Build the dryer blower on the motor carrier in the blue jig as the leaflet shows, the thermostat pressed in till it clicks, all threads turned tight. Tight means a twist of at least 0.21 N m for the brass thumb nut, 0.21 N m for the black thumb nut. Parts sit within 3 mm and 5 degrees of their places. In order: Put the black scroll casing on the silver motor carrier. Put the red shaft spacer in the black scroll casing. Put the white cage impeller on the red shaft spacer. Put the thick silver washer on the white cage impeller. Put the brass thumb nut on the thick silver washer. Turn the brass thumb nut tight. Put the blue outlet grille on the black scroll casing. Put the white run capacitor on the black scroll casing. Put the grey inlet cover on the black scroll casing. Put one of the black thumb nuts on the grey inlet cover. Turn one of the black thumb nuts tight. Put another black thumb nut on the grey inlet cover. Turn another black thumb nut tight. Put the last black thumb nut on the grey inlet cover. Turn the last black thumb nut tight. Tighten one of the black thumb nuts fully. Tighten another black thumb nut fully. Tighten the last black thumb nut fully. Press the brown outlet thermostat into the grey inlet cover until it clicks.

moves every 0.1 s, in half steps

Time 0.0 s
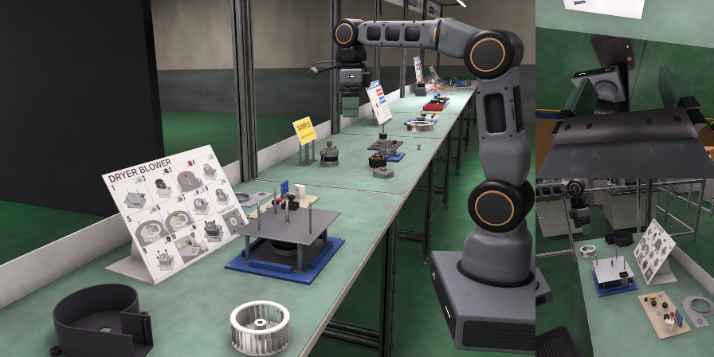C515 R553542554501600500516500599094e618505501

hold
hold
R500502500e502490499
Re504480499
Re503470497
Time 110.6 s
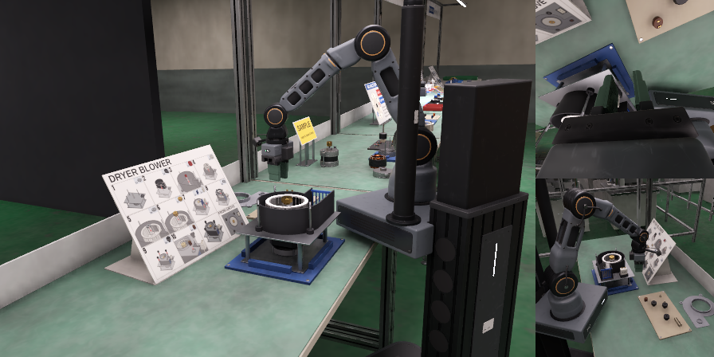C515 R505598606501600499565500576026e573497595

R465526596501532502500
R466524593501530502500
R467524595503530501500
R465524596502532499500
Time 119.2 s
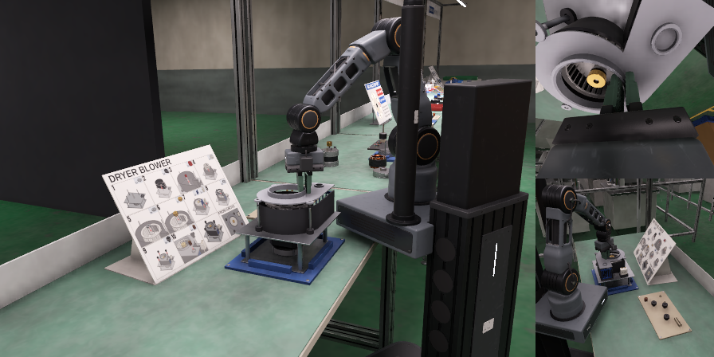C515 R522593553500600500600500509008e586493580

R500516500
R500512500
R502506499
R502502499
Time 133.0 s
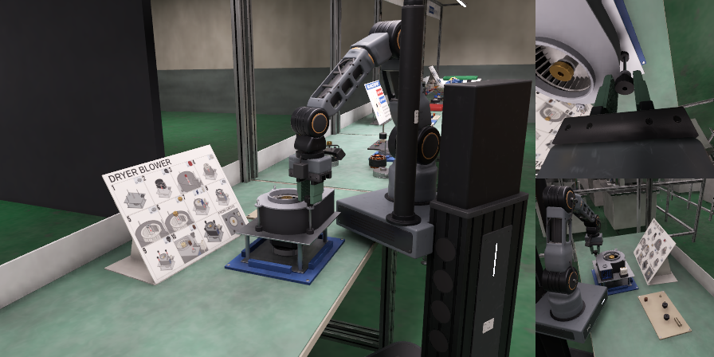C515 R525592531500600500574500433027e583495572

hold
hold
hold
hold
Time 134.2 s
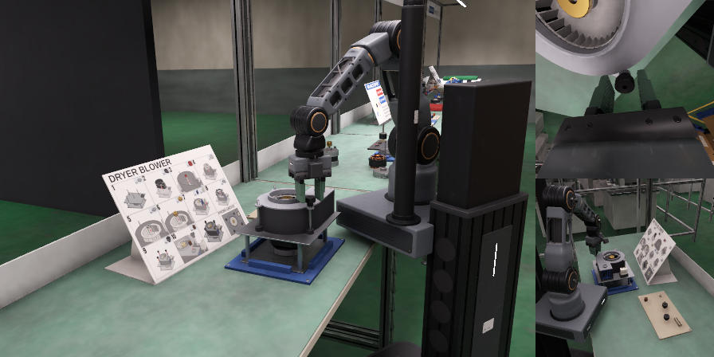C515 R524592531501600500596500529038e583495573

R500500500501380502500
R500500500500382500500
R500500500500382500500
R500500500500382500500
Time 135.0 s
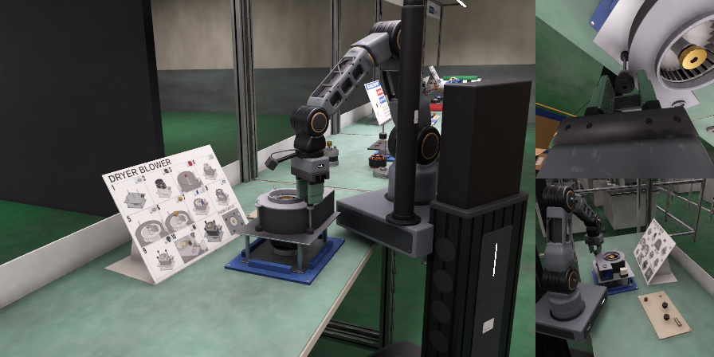C515 R524592531500600500442500582038e583495573

R500500500500382500500
R500500500500380500500
R501500502500382500500
R501500502500380500500
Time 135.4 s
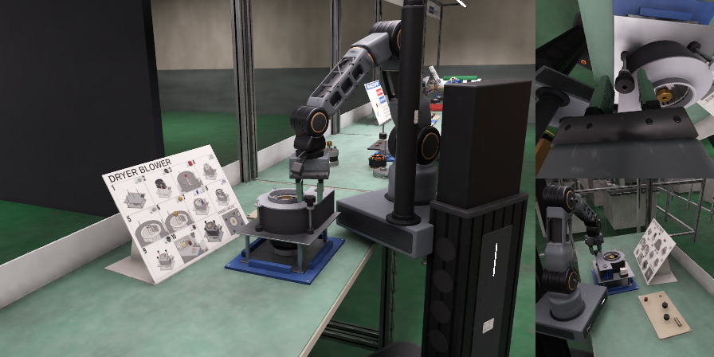C515 R525592532501600500400501507038e583495573

R500500500500382500500
R500500500501382502500
R500500500501382502500
R500498500500380500500
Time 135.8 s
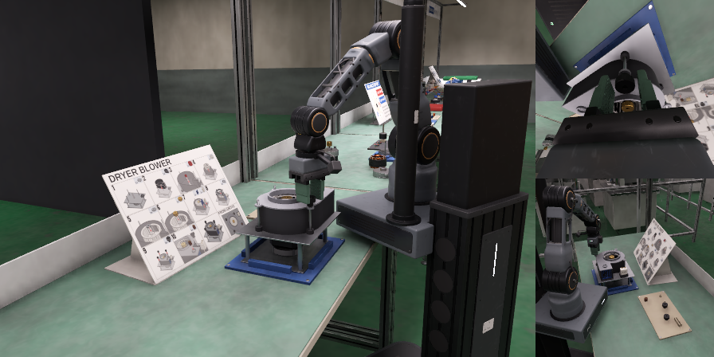C515 R524592531500600501432501427038e583495573

R500498500500382500500
R500500500500382500500
R502500499500380500500
R500500500500388500462
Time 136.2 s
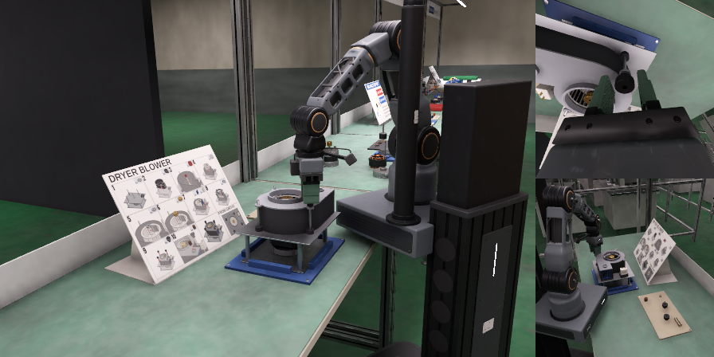C515 R525592531501600501514500401038e583495572

R500500500498432501500
R501500502498476501500
hold
hold
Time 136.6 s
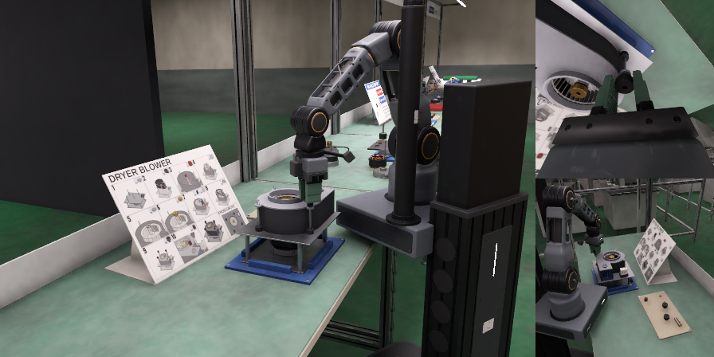C515 R525592531500600500534500406026e583495573

hold
R500500500502510499500
R500500500502550499500
R500500500500594500500
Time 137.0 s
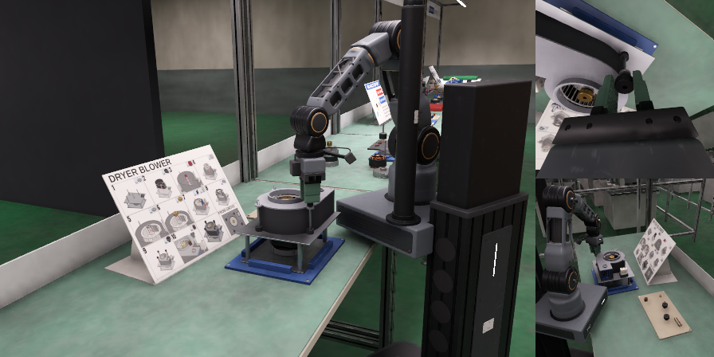C515 R525592531501600500518500402026e583495573

R500500500500614500500
R500500500500618500500
R501500502500618500500
R501500502499618498500
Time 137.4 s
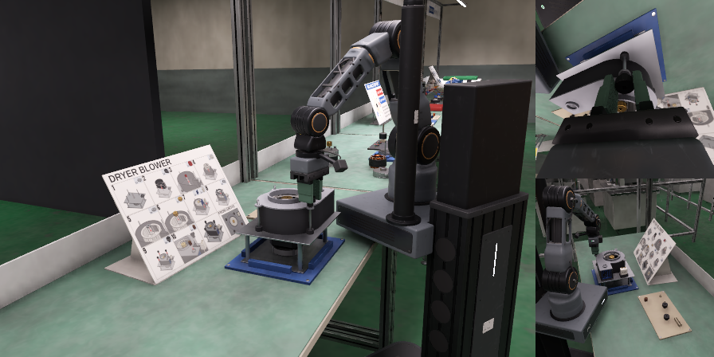C515 R525592531500600500429500430026e583495573

R501500502499618498500
R501500502499618498500
R501500502499618498500
R501500502499620498500
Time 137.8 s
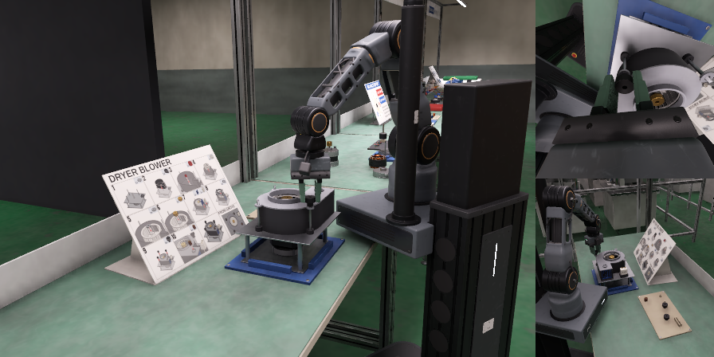C515 R524592531500600500401500511026e583495573

R501500502499618498500
R501500502501618497500
R501500502499618498500
R501500502499618498500
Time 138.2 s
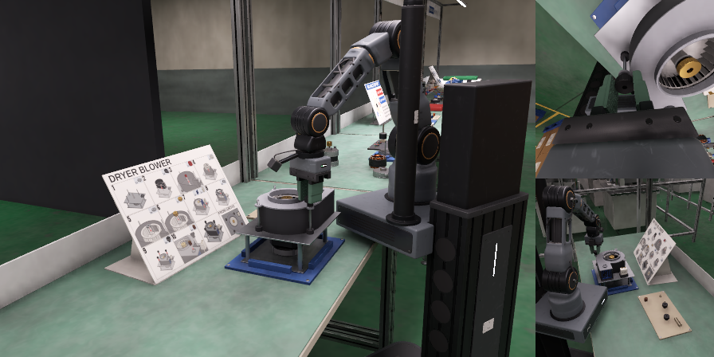C515 R524592531500600500446500584026e583495573

R501500502499618498500
R501500502499618498500
R500500500499618498500
R501500502499618498500
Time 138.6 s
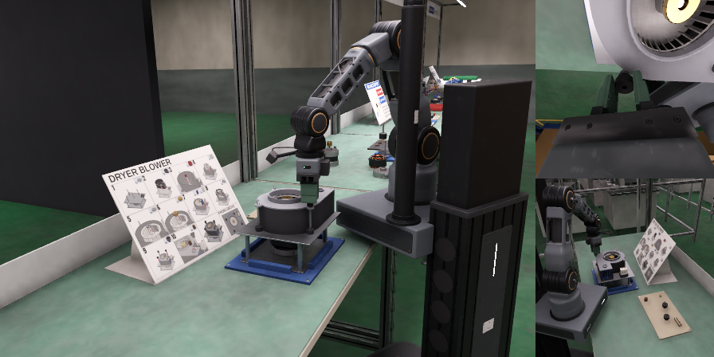C515 R524592531500600501532499595026e583495572

R501500502497618499500
R500500500498618501500
R500500500500620500500
R500500500500618500500
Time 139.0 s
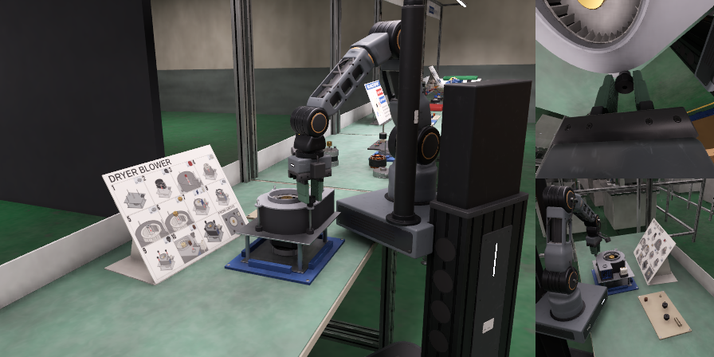C515 R524592531500600501594499535026e582495572

R500500500500618500500
R500500500500620500500
R500500500500620500500
R500500500500610500500
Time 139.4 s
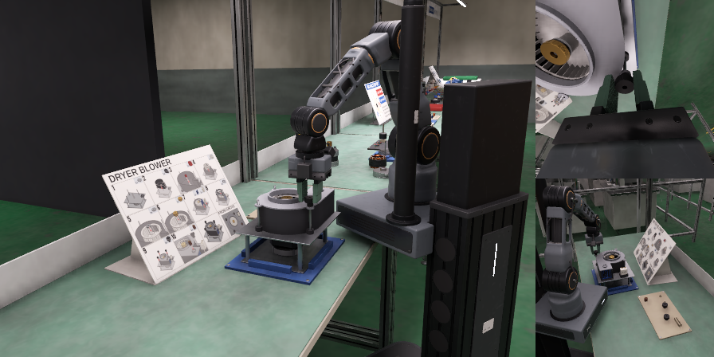C515 R525592531500600501587500450026e583495572

R500500500498568501500
hold
R500500500500504500500
hold
hold
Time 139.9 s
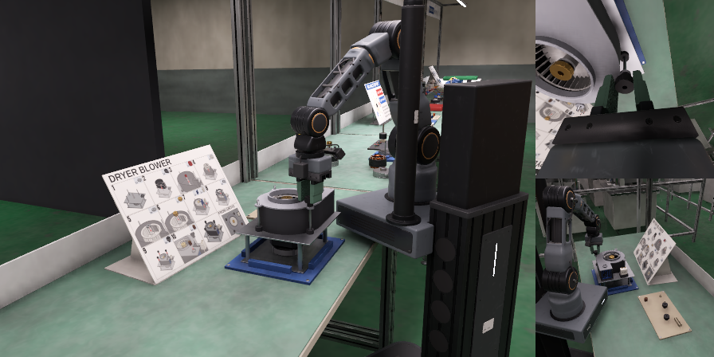C515 R525592531500600500574500433026e583495572

R500500500499500498512
hold
hold
hold
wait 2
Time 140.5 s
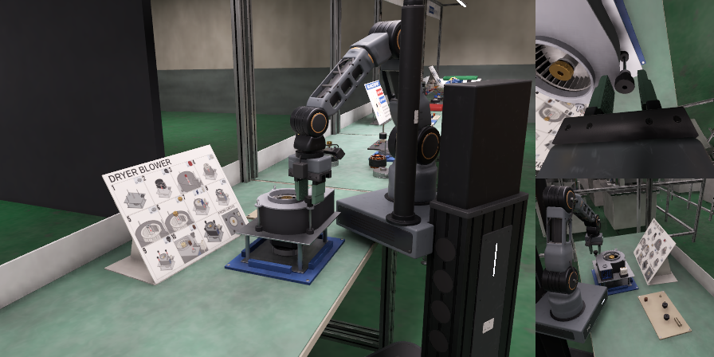C515 R524592531501600500574500433038e582495572

R501500502500492500500
R501500502500450500500
R500500500501406502500
R500498500501386502500
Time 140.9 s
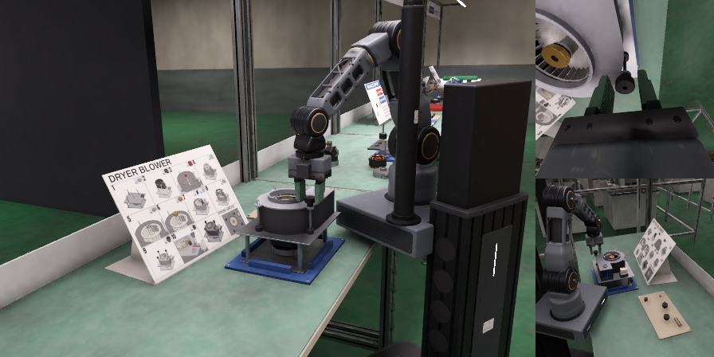C515 R525592532500600500593500464038e583495572

R500498500500382500500
R500500500500382500500
R500500500500382500500
R500500500500380500500
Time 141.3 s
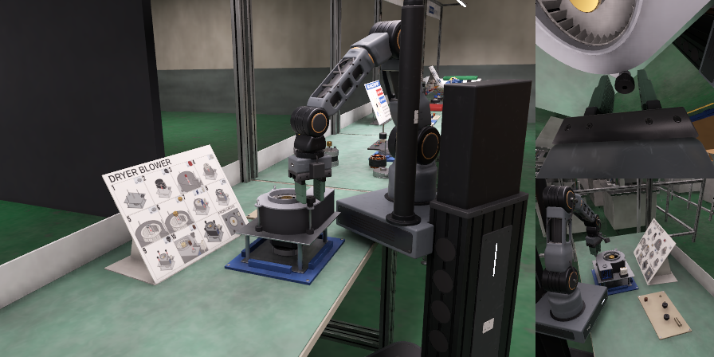C515 R524592531500600500592500540038e583495573

R500500500500382500500
R500500500500382500500
R500500500500382500500
R500500500500382500500
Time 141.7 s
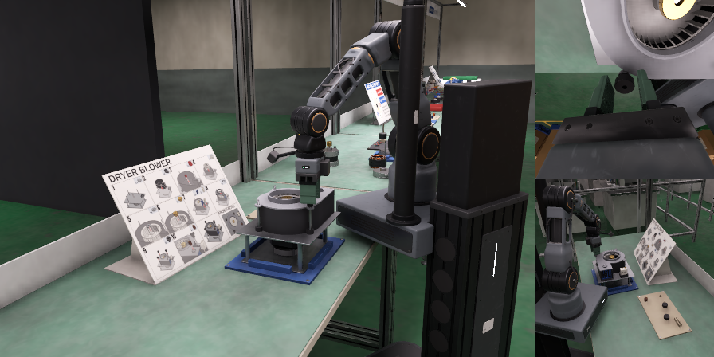C515 R524592531500600500516500599038e583495573

R500500500500382500500
R500500500500382500500
R500500500500382500500
R501500502501382502500
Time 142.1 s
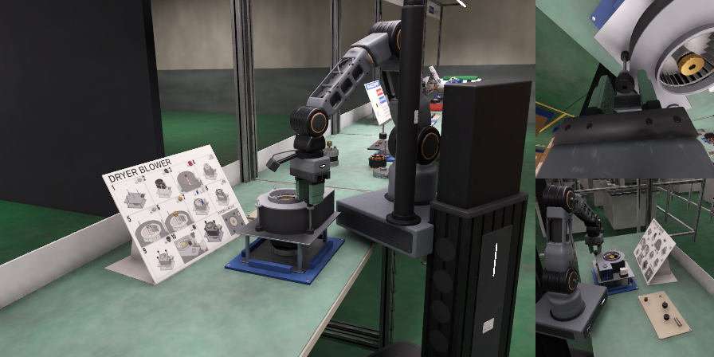C515 R524592531501600500434500575038e582495572

R501500502501382502500
R502500499500380500500
R500500500500382500500
R500500500500380500500
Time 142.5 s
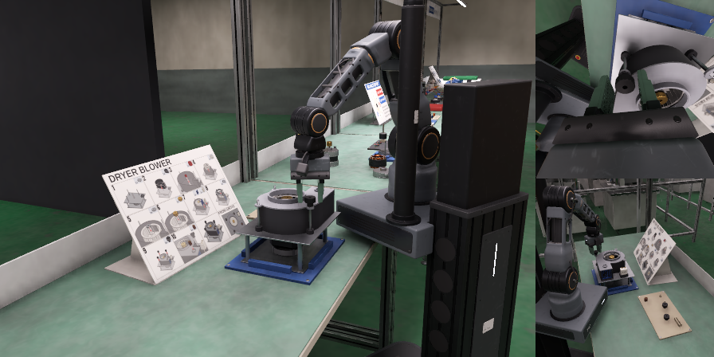C515 R525592531500600500400500496038e583495572

R500498500500380500500
R500498500500382500500
R500500500500382500500
R500500500498382501500
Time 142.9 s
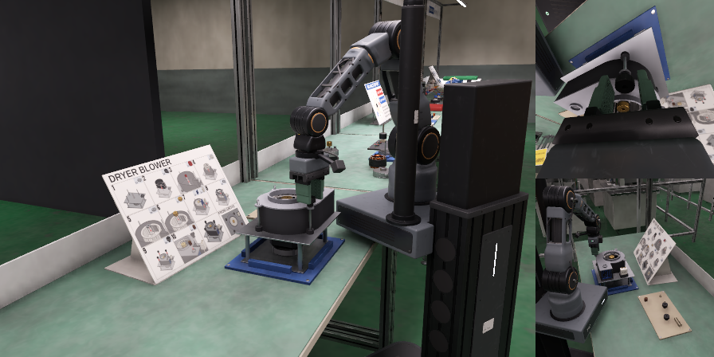C515 R525592531501600500441501419038e582495572

R500500500498382501500
R501500502501382502500
R500500500501388502462
R500500500500430500500
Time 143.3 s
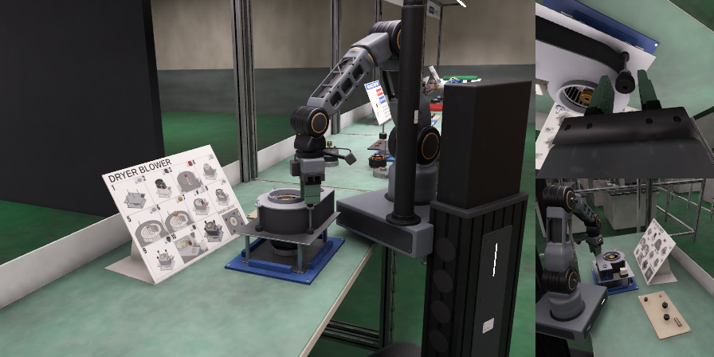C515 R525592532500600500514500401038e583495572

hold
hold
hold
hold
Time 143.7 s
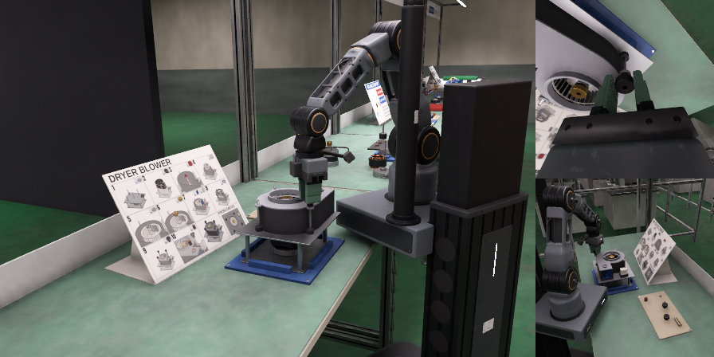C515 R525592531501600500533500406027e583495572

hold
hold
R500500500500508500500
R500500500500548500500
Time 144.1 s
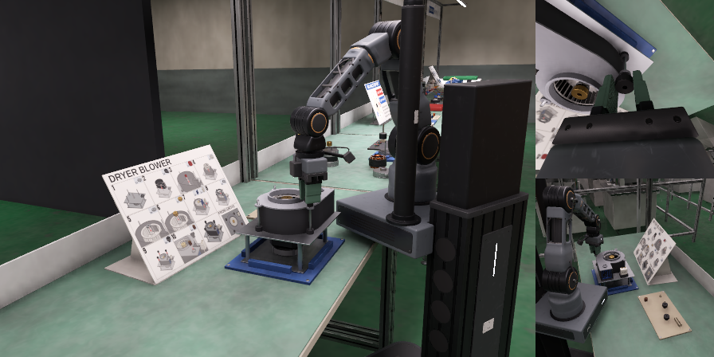C515 R525592531501600500527500404026e583495572

R500500500500592500500
R500500500500614500500
R500500500500620500500
R500500500500620500500
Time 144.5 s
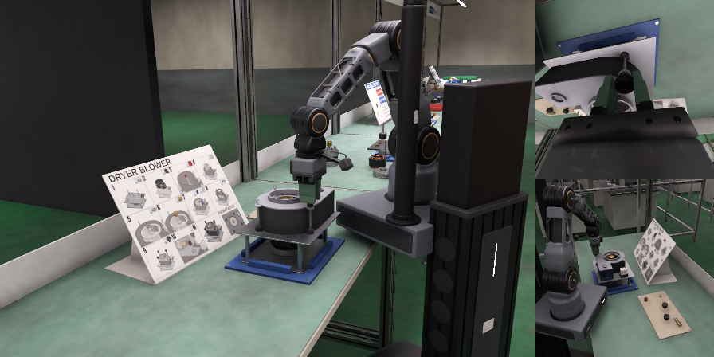C515 R525592531500600500456500410026e583495572

R500500500500620500500
R501500502499618498500
R501500502499620498500
R501500502499618498500
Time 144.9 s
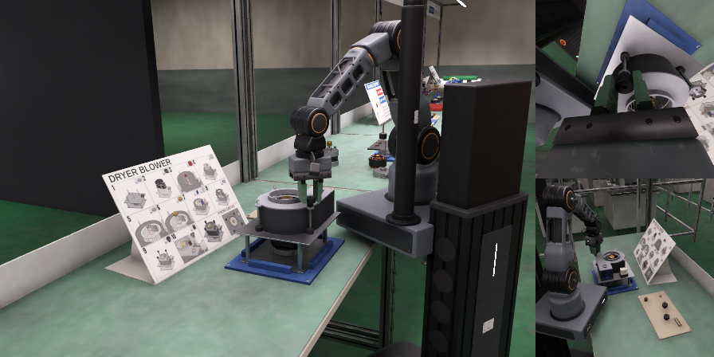C515 R525592531500600500402500479026e583495573

R501500502499618498500
R501500502499618498500
R501500502499618498500
R501500502499620498500
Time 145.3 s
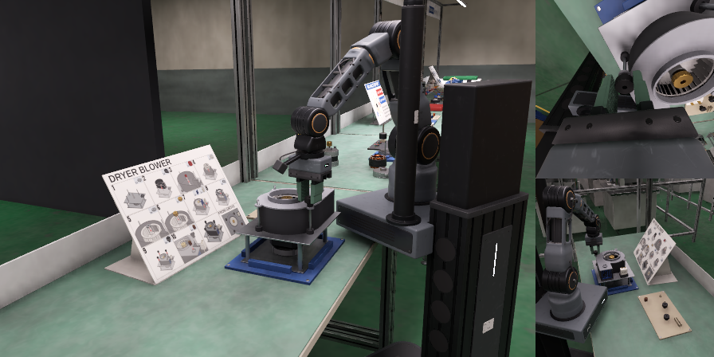C515 R524592531500600500429499570026e583495573

R501500502499620498500
R501500502499618498500
R501500502497618499500
R501500502497618499500
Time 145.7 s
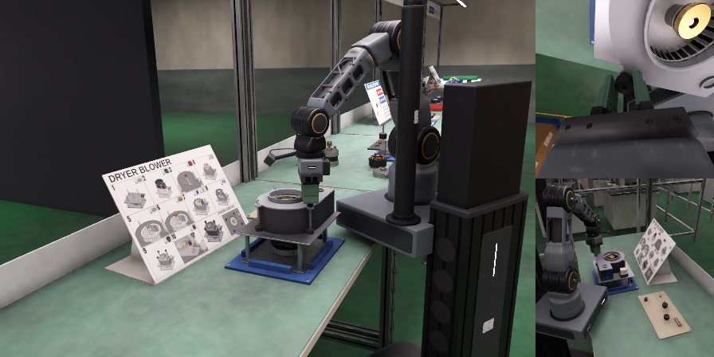C515 R524592531500600501509499600026e583495572

R500500500497620499500
R500500500497620499500
R500500500497618499500
R500500500498620501500
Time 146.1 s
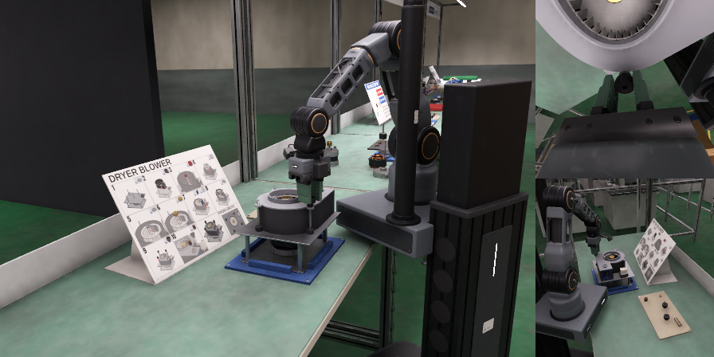C515 R524592531500600501583499555026e582495572

R500500500498618501500
R500500500498618501500
R500500500500618500500
R500500500500620500500
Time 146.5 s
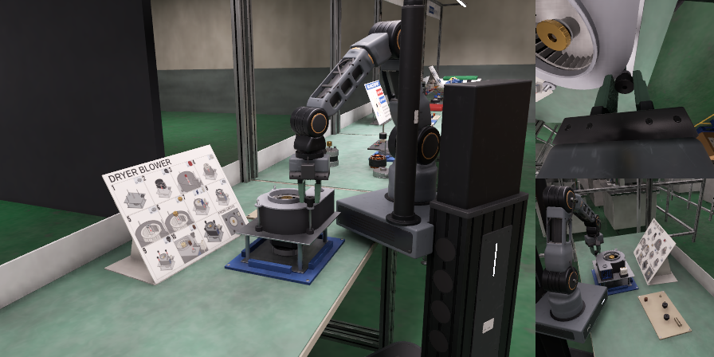C515 R525592531500600501595500470026e582495572

R500500500500612500500
R500500500500570500500
hold
hold
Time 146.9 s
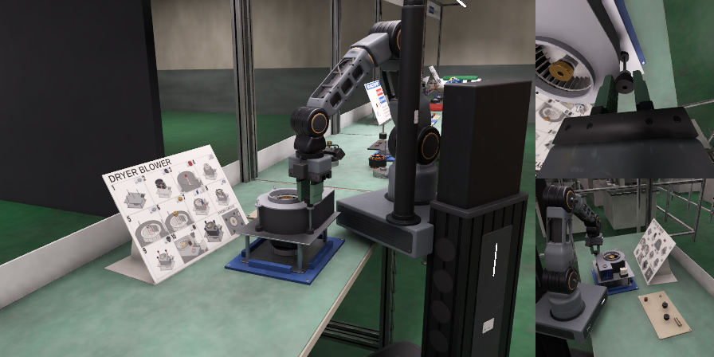C515 R525592531500600501575500433026e582495572

hold
R500500500500500500512
hold
hold
hold
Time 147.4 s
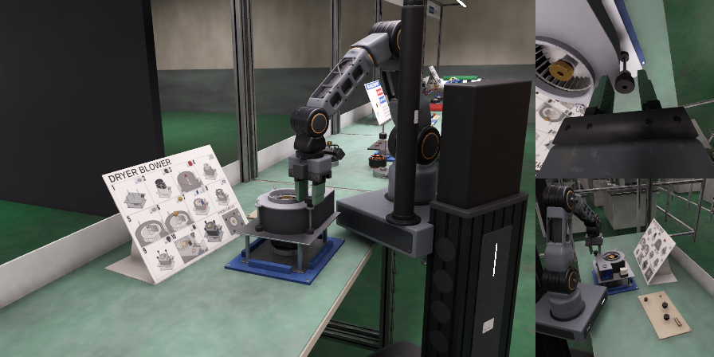C515 R525592531500600501575500433038e582495572

hold
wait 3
R501486502
R501468502
R500442506498496501500
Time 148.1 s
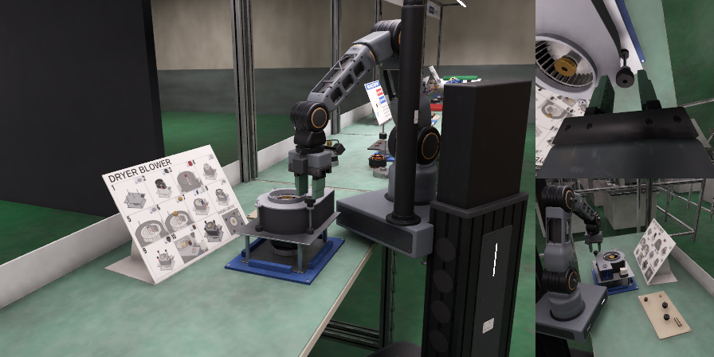C515 R525589532500600500575500433038e584495573

R498428516500488500504
R491442549500466500500
R485474581500446500500
R482506600500434500500
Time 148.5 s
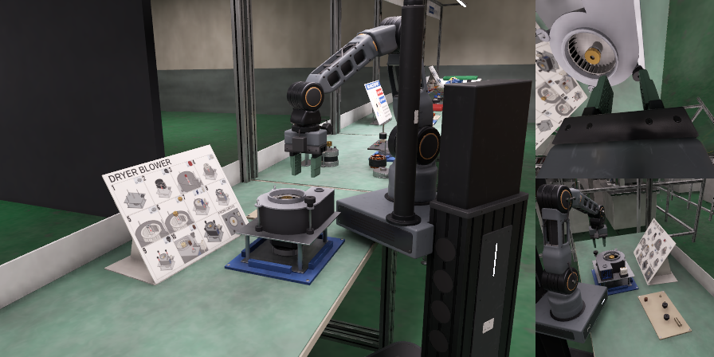C515 R522578544500600500591500458042e590492580

R480526602502430499500
R480534602503432501500
R480534602501432502500
R483534604501430502500
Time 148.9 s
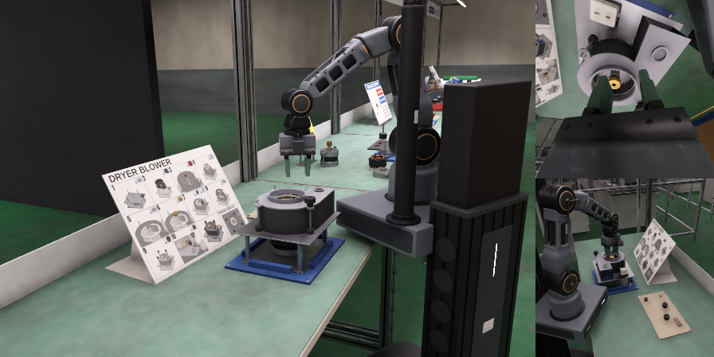C515 R518585566500600499600500509042e590492584

R482536602503430501500
R480536602502430499500
R481536604502430499500
R480534602503430501500
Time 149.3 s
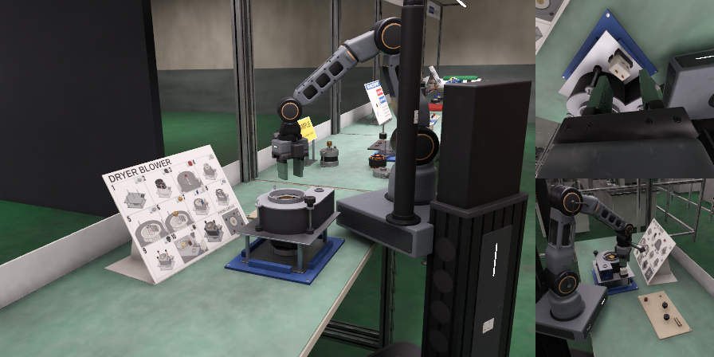C515 R514592588501600499582500558042e585493588

R480534602503430501500
R481536604503430501500
R481536604501430502500
R481534604500430500500
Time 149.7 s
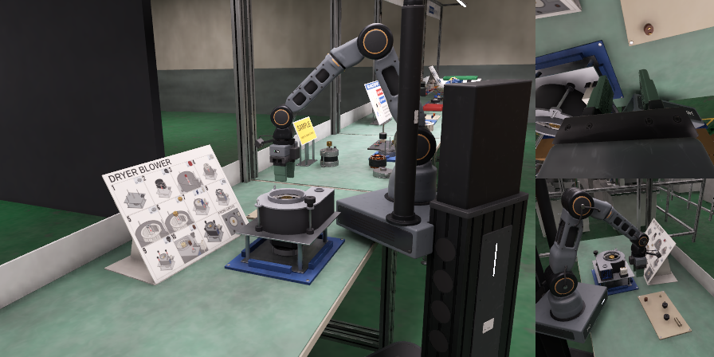C515 R510599610500600499541501591042e576496595

R480534602502432499500
R480534602503432501500
R480536602503430501500
R482538602503432501500
